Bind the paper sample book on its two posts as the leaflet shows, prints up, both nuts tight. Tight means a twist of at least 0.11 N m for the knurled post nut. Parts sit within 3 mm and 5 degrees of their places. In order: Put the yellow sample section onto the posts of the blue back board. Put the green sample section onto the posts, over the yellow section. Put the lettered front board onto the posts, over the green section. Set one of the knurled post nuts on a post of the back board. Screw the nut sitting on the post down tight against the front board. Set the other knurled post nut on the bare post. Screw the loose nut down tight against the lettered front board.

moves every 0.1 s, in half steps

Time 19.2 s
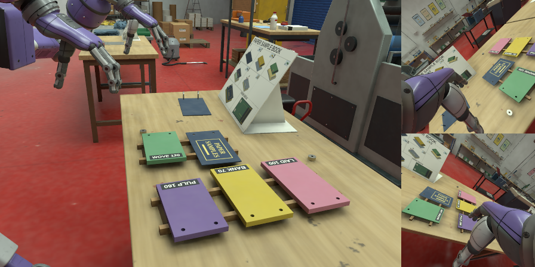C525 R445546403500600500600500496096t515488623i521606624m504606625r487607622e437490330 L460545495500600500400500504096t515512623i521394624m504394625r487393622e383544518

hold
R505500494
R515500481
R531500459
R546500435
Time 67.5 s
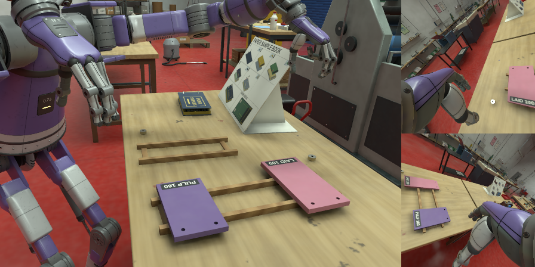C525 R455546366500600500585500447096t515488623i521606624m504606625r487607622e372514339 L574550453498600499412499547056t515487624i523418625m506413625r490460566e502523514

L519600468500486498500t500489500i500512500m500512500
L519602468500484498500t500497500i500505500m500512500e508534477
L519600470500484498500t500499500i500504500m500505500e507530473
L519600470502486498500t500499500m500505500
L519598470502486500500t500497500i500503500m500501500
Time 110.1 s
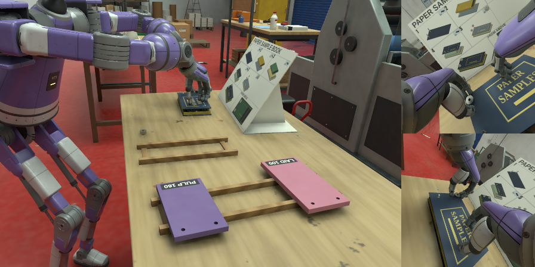C525 R500597539500600500566500575046t515517625i521577625m504577625r488578622e443539459 L502596572500600499402500481025t515473624i524433625m507433625r490460566e436533630

Ri500502500 L500502500502388502500
Rt500496500 L502500500502386500500
L500500498502386502500
Rt500505499i500498500m500499500 L500502500502390502500e564504425
Rt500511499i500495500m500498500 L500502500502422502500
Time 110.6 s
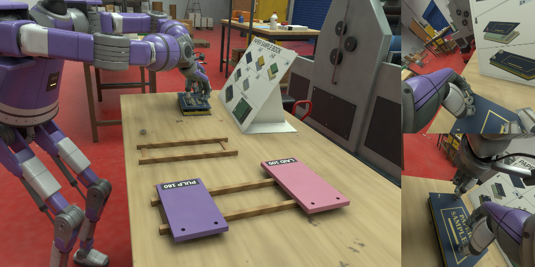C525 R500597539500600500566500575048t515515624i521578625m504577625r488578622e443540459 L502596573500600499465499406025t515473624i524433625m507433625r490460566e456533613

Rt501515498i500492499m500497499 L500500500502468502500
Rt501512498
Rt500505500i500495500m500499500
Rt500496501i500499500m500501501 Lt500499500m500501500
Rt499489502i500503501m500503501 Lt500496500i500503500m500505500
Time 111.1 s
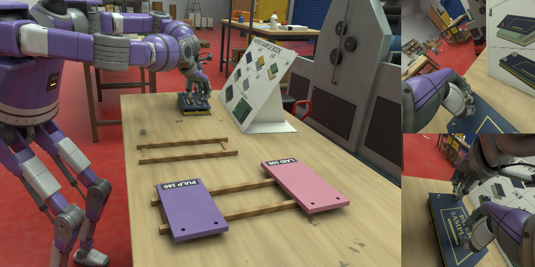C525 R500597539501600501566499575033t516527623i521574625m504575625r488578622e443540459 L502596573500600499478499402025t515473624i524433625m507433625r490460566e458533610

Rt499488501
Rt499487501i500504500 Lt500496500m500505500
Rt499488501i500504500 Lt500501500i500503500
Rt500490500 Li500503500
Rt500491501 Li500503500
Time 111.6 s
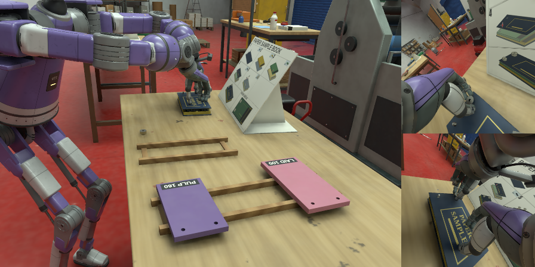C525 R500597539500600500566500575047t515515624i521577625m504577625r488578622e443540459 L502596573500600499478499402018t515472624i524438625m507439625r490460566e458533610

Ri500502501 Lt501490498i499502500m499504499r500500499
Lt502478493i498507497m499510496r500500497
Rt500496500m499500500 Lt504469488i498512495m499514493
Rt500498500 L500500500500504500500t504473489m499512494r500500497
L502500500500538500500t503475491r500500497
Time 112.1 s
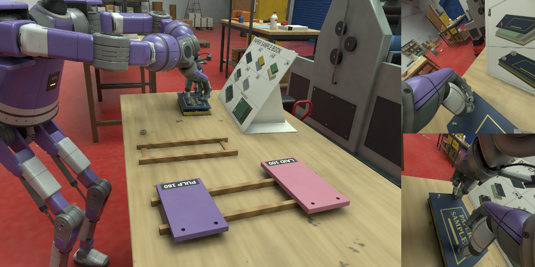C525 R500597539501600500566499575050t515512625i521577626m504577625r488578622e443540459 L502597572499600500474499403012t515467623i524439624m505442624r490460563e458533610

Rt500501500 L504500501500580500500t503477492i498510497m500510496
Rt500502500 L502500500498604498500t502479493m500509496r500500497e441490568
Rt500503500 L502500500498614498500t502482494i498508498m500507497r500499497
Ri500501500 L502500500498614500500t501485495i499506498m500506497
Rt500504500 L500500500500614500500t501487496m500505498r500499497
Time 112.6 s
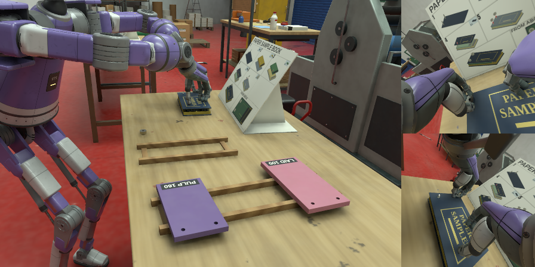C525 R500597539501600500566499575050t515513624i521578626m503577625r488578622e443540459 L502596573499600500406499466013t515467624i523438625m506441625r490459558e442533627

Rt500505500 L500502500500606500500t500489497
Rt500506500i499500500 L500502498500606500500r500499498
Rt500506500 L500502498498596502500
Rt500506500i500499500 L498502498498586502500r500499499
Rt500506500 L498502500498580500500
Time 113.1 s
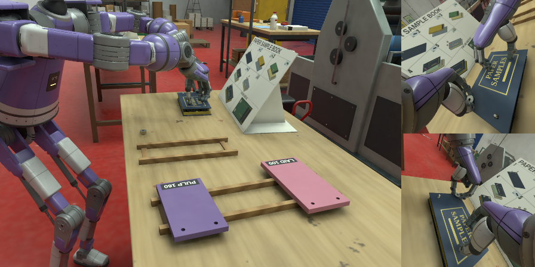C525 R500597539500600500566500575047t515516625i521578625m503577625r488578622e443540459 L502596573500600501414499551013t515467624i523438625m505440625r490457556e428534635

Ri500499500 L498502500498580500500
L500502500498578502500
L500502498499578504500
Rt501503499i500498499 L500502498500586502500e546492477
L498502498500596502500
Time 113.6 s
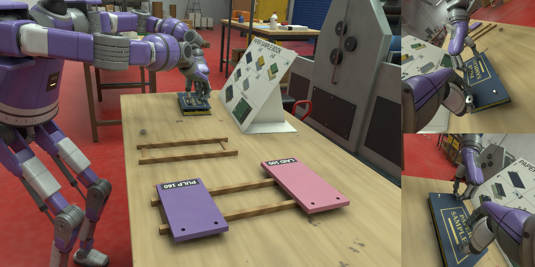C525 R500597539500600500566500575045t514518624i521577625m504577625r488578622e443540459 L502596573500600500472500596013t515467624i523438625m505440625r490457555e434533632

L498500500500606500500
Ri500499500m501500500 L498502500498610500500
Ri500499501 L500502500498612500500e580500429
Rm500500501 L500502500500614500500t499489496i499506498
Rt501502501m500500501 L500500500502616500500
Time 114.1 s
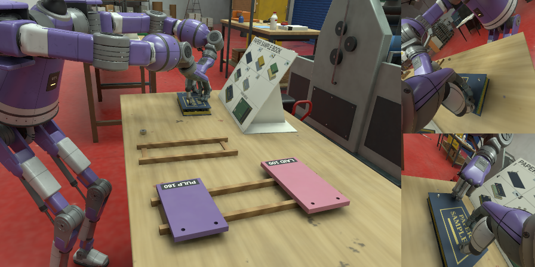C525 R500597539501600500566500575042t515519624i521575625m504577625r488578622e443540459 L502597572500600499567501574013t514468624i523438625m505441625r490457555e453533616

Ri500500501 L500500500502614500500e559500420
Ri500501500 L500500500502612500500t500488496i499507498m500507497
Rt501499500 L500500500500612500500t501485496e536494441
L500500502500580500500t501485495i499508497m500508496
Rt500498500i500502500 L502500502502532500500t501484495
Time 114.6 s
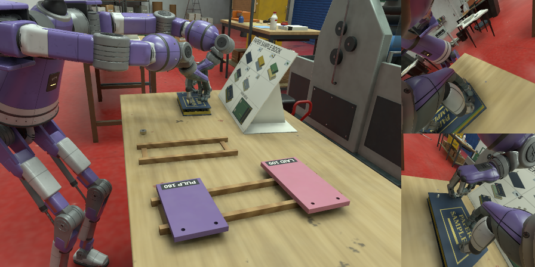C525 R500597539500600500566500575042t515519624i521576625m504577625r488578622e443540459 L502596572500600499600500498013t513468624i523439624m505441625r490457555e465533600

hold
Rt500497500 Li499508498m500508497
R502500500500500500500m499501500 L502500500500500500500
Rt500496501
Rt500497500
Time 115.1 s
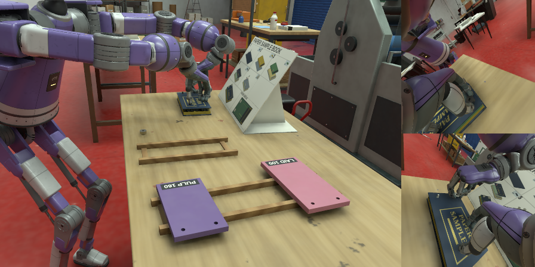C525 R500597539501600500566500575046t515516625i521577625m503577625r488578622e443540459 L502596572499600500600501496013t513467624i523438625m506441625r490457555e465533599

Rt500499500
Rm501500500
R500502500i500499500 Lt501486496
R500504500t500501500 Lt501487497i499507498m500508497
R500506500m500499500 Lt501488497m500507497
R500510500500500502500 L500502500t501489497i499506498
R500512500 Lt501490497i500504499m500505498
Lt501492498i500503499
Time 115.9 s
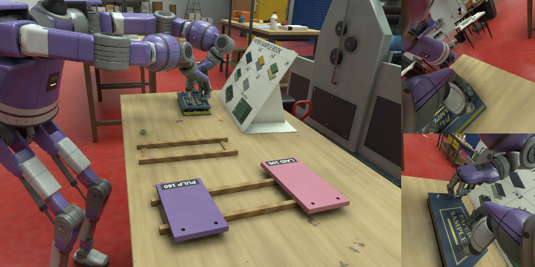C525 R500597539500600500566500575046t515516624i521577625m504577625r488578622e443540459 L502596572499600500600501496014t514469624i524439625m506441625r490457555e465533599

Rt500502500 Lt500493498i500504499m500504499
hold
Lt500494498i499503499
Rt500503500 Lt500495499i499502499m500503499
L502502502500496500500t500498500i500501500m500501500
L502504502500486500500t500501500i500499500m500499500
L502504500500450500500i500499500m500498500
Rt500503500 L502504500500414500500t500502500i500498500m500498500
L502502502500394500500t501502500i500497500m500498500e464502559
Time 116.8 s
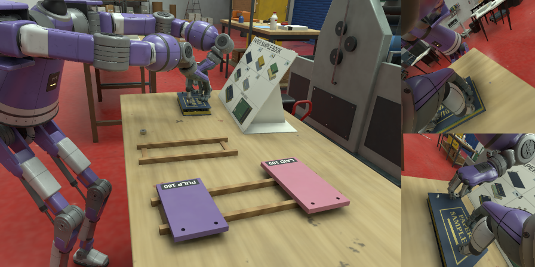C525 R500597539500600500566500575046t515516624i521577625m504577625r488578622e443540459 L502597572500600500596500530018t513471624i523437625m506439626r490457555e463534603

Rt500504500 L500500502500390500500t501505500i500494500m500493500r500501502
L500500502500388500500t502506500i500494500m500492500r500501505
L500500500500392502500t501504500i500497501m500494500r500501505
L502500500500392500500t501501500i500499500r500501505e428492574
L502500500498392500500r500501505
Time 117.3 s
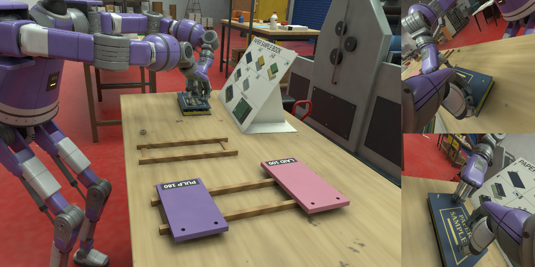C525 R500597539500600500566500575046t515516625i521577625m504577625r488578622e443540459 L502597573499600501527499596030t514476624i524431626m506431625r490459561e447534622

Rt500505500 L500500500498390500500r500501505
Rm500499500 L500500500500394500500m501500500
L500502500500404498500
Rt501505499 L500502500500416498500
L500500500498420500500
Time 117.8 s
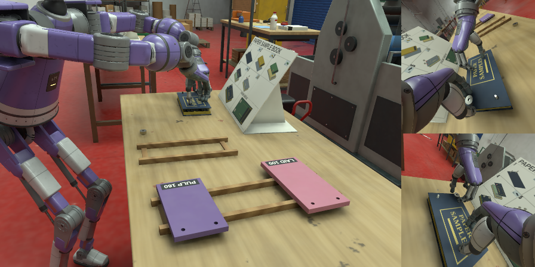C525 R500597539500600500566500575046t515517625i521577625m504577625r488578622e443540459 L502597573499600501442499581029t515475624i524431625m507431625r490460566e430534634

Rm499498500 L502500498498420500500
L502502498500424500500m499500500
Rt500501500 L502502500500420500500
L502500500500412500500
Rt500499500m501500500 L504500501500404500500e546496477
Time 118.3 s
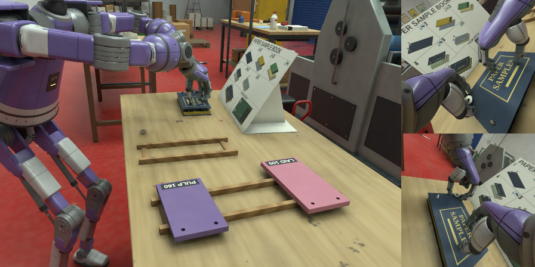C525 R500597539500600501566499575041t515520624i521576625m503576625r488578622e443540459 L501597572499600500402499521029t515475624i524431625m506431625r490460566e430534634

Rt500499501i501501501m501501501 L504500499502398500500
Rt500498501 L504500501502394500500
R498512498 L502502500502390500500e585490438
Rt499497500i500501500m500502500 L502500500502390500500
L502500500502392500500
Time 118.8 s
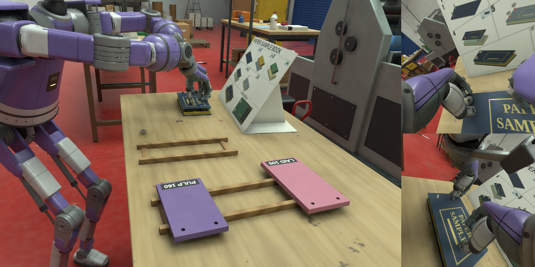C525 R500597539500600501566499575041t516520624i521576626m504576626r488578622e443540459 L502597572500600499427499432029t515475624i524431625m506431625r490460566e449532621

Rt499496500 L500502498502398502500
Rt499495500i500501500 L500502498502436502500
Rt499495501 L500500498502474502500
Rt499494501i500502500
Rm500502500
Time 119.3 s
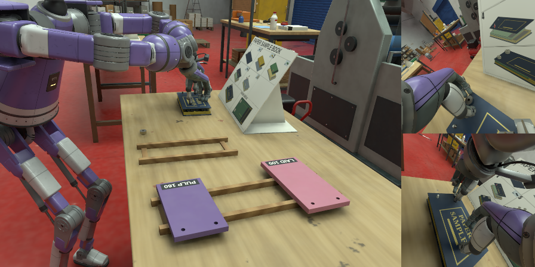C525 R500597539500600500566500575043t515519624i521576625m504577625r488578622e443540459 L502597572499600500468499405029t515475624i524431625m506431625r490460566e457534612

L502502500t500497500i500502500m500503500
Rt499494500 Lt500495500i500504500m500505500
Rt499493500 Lt500495500m500505500
Lt500495500i500504500m500505500
Rm500500501 Lt500496500i500504500m500505500
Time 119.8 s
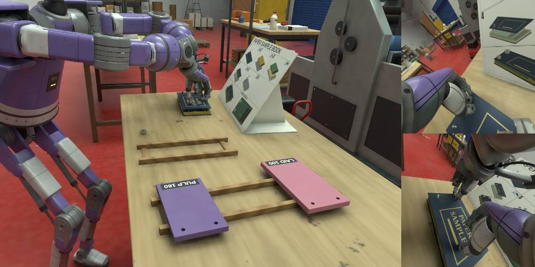C525 R500597539500600500566500575046t515516624i521577625m504578625r488578622e443540459 L502597572499600500468499405019t515470624i524435625m506436625r490460566e457534612

Lt500497500i500504500
Lt501496499i500501500m500502499
Rt500498501 Lt501489496i499503499m500505497r500500498
L500500500500508500500t501488496r500500497
Rt500499501 L502500500500544500500t501491497e480490525
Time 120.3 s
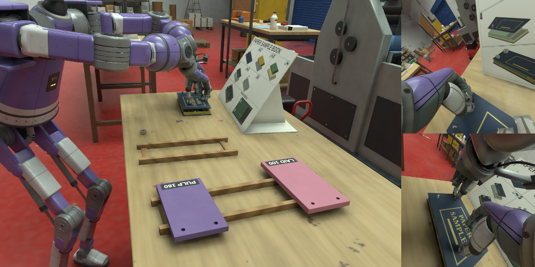C525 R500597539500600500566500575049t514514625i521578625m504578625r488578622e443540459 L502597572499600500462500407014t515467624i523438625m506438625r490459563e457534612

Rt500500501m500499500 L502500502498584500500t501490497i500504499m500505498r500500497
Ri500499500 L502500502498606500500t501487496i500505498m500506497r500500497
L502500500498610500500t501484495i499506498m500508497
Rt501500500 L502500500498612500500t500482494i499506498m500508497r500500497
Rt501501499 L502500500498612498500t501479492i499507497m500509496
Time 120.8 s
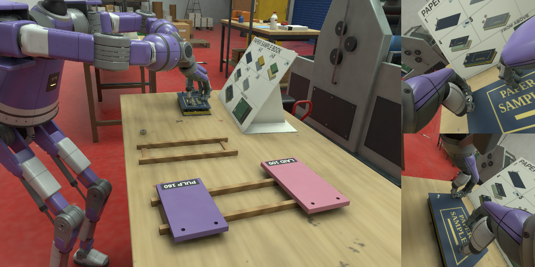C525 R500597539500600500566500575048t514515625i521577625m504577625r488578622e443540459 L502597572498600500402498478013t516467624i523439624m506439625r490459559e440533628

L502500500498604498500r500499497
Rt502502499 L502500500498596500500t500480493i499508498
L502500500498590500500m500510496r500499498
Rt502503500 L502500500498584500500
L502500500498578500500t501482494i498507498m500509497r500499499
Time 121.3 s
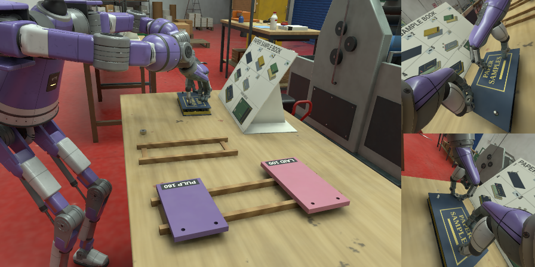C525 R500597539500600500566499575047t515515624i521577625m504577625r488578622e443540459 L502597573499600500418499557012t515467624i524440625m507439625r490458556e428534635

Rt501503500 L502500500498578500500t500484495i499505498m499508497
Rt501503500 L502500498498580500500t500485495r500499499
Rm499499500 L502500498500582500500t500487496i499504499m500507498e540494480
Ri500499500 L502500498500592500500t499488496m500506498
Rt501504500 L502500498500602500500e570492456
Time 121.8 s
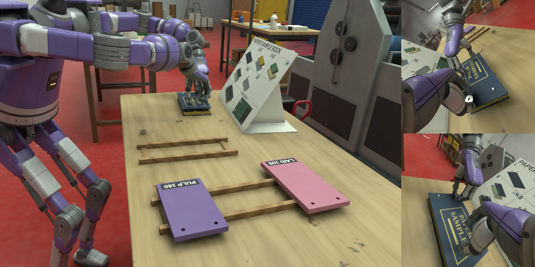C525 R500597539500600500566500575046t515516624i521577625m503577625r488578622e443540459 L502597573499600500481500598013t517467624i523438625m506439625r490457555e435533631

L500500498498608502500t497489497m500505498
L500500498500610500500t497490497i500504499
L498502498500614500500m500504498
Rm501500500 L498500498500612502500t496490497i500503499e571500420
L498500498502612502500t494491497
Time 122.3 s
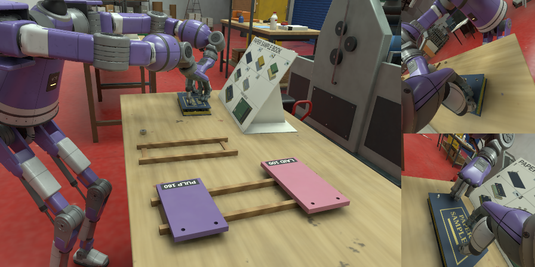C525 R500597539500600500566500575046t515516624i521577625m504576625r488578622e443540459 L502597573500600498572501569013t519467624i524439625m506440625r490457555e455534614

L500500498502612500500m500503499
Ri499498500m500501501 L501500496502614500500e543496430
Rt501504500 L501500496502614500500t492490497
Rm500501501 L498500500504612501500t494489496e523486457
Ri500498500 L498500502504608501500i499505498
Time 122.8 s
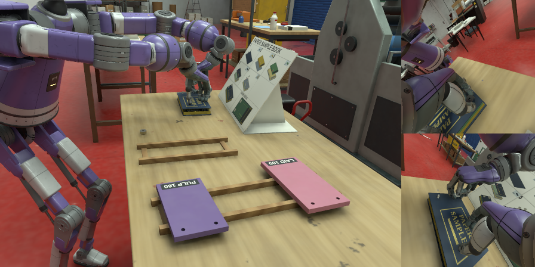C525 R500597539500600500566500575045t515516624i520577625m504577625r488578622e443540459 L502597572500600498597500476013t515467624i524437625m505442624r490457555e465532599

L498500502504570501500
Rt500504500 L499500506504530501500t499490497i499507498
L501500506t500489497i499509498m501501500
Lt501488497
Ri501500500 L501500506t500490497i499507498
Ri500501500 L501500508502496500500t500496499i499503499m500501500
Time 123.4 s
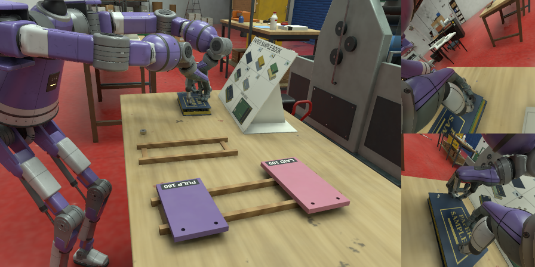C525 R500597539500600500566500575044t515517624i521575625m504577625r488578622e443540459 L502597571499600499589500455012t513466624i524437626m506442625r490457555e466532597

Rt500503500i500501500 L500500510502492500500t499500500i500499500m499500500
L500500510504480501500t500501500i500498500m499499500
L501500508504466501500t500501500i500497500m500498500
Ri500501500 L501500504502444500500t501501499i500497500m500497499e495502509
L501500504502422500500t501502499i500496500m500496499
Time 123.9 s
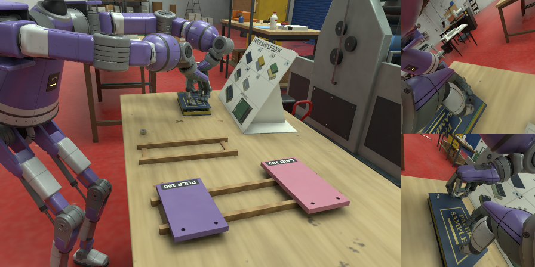C525 R500597539500600500566500575045t515517625i521576625m504577625r488578622e443540459 L502597572499600499598500479018t512470624i524434625m506440625r490457555e465532598

L501500504504410501500t501502499i500498500
Rt499503500m499500500 L499502504504408501500t501502500m500498500
L500502502502408500500i500501500e470498550
L500502502500408500500t501501501m500497501r500502505
L502500502500410500500t502501501m501496501r500501505
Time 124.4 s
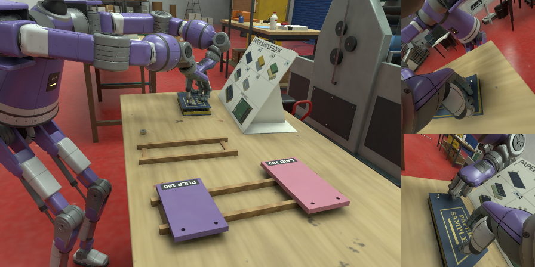C525 R500597539500600500566500575045t515517625i521577625m504577625r488578622e443540459 L502597573500600500581500558023t513473624i524433625m505436624r490458556e459533609

L502500502500412502500i500499500r500501505
L500500502500442502500i500499500r500501506
hold
Rm501500500 Lr500501504
L502502500500500500500
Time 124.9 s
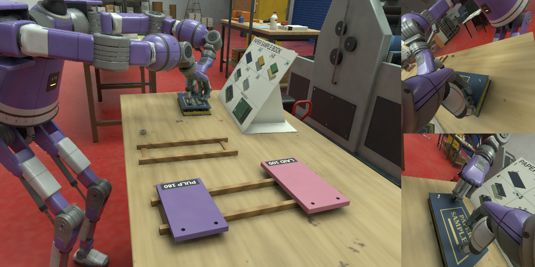C525 R500597539500600500566500575045t515517625i521577625m504577625r488578622e443540459 L502597573499600500550501587026t514474624i524432625m506433625r490460565e452534618

Rt500502499 Lr500500501
Lt501497500i500502500m500502500
Lt501494500i500505500m500504500
Lm500504500
L500500500t500496500i500505500m500505500
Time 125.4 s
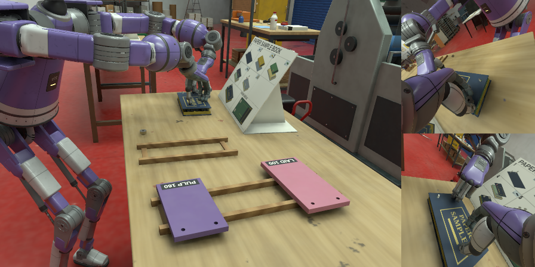C525 R500597539500600500566500575044t515517624i521577625m504577625r488578622e443540459 L502597573499600500550501587018t515469625i524437625m506436625r490460566e452534618

Lt500496498i499502499m500501499
Rt500501501m500501501 Lt501487496i499505498m500505498r500500498
Ri500500501 L502502500500504500500r500500497
L502500500500538500500t501490497i499503499m500504498e525496471
L500500498500578500500t502487496i499505499m499506498r500500497
L500502498500598500500t501485495i499505498m499508497r500500497
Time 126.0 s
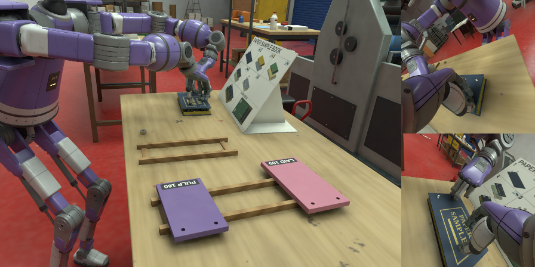C525 R500597539500600500566500575044t515517625i521576626m504577626r488578622e443540459 L502597573500600500572500570014t517467624i523439624m506437625r490460563e457534612

L500500498500604500500t499483494i499507498e545498434
Ri500501500 L500500498500604500500t497481493i499507497m500507497r500500497
Rt501501500m499501500 L500500498500604500500t496480492i499508497e525488453
L500500498500602500500t493482493i499506498r500499497
Rt501500500 L500500498500600500500t490484493
